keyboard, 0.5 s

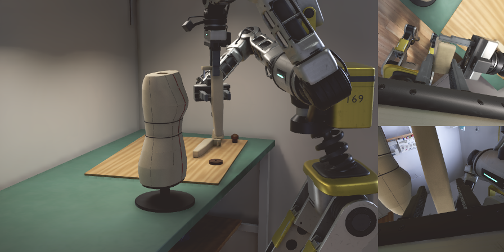R 83 247 1614, 13 0 -99, 99 -3 13, 56. L 75 170 1611, 0 100 1, -13 -1 99, 29. Base. Camera 524, 0 20 98, 100 0 0

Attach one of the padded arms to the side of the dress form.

R> a5 f2 w40 i1 L> x29
